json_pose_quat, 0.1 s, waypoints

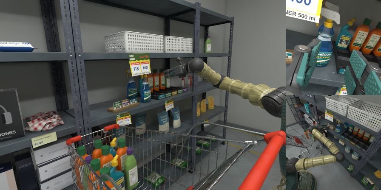R 561 -601 616, 53 -81 -25, -84 -55 1, 50. Base. Camera 808 529 709, -5 -98 -21, -100 6 -4
{"arm": {"position": [0.561, -0.601, 0.616], "rotation": [0.294, 0.695, -0.374, 0.539], "gripper": 0.050}, "base": [0.000, 0.000, 0.000]}

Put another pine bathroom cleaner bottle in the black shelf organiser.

{"arm": {"position": [0.616, -0.514, 0.596], "rotation": [0.292, 0.696, -0.373, 0.540]}, "base": [0.000, 0.000, 0.001]}
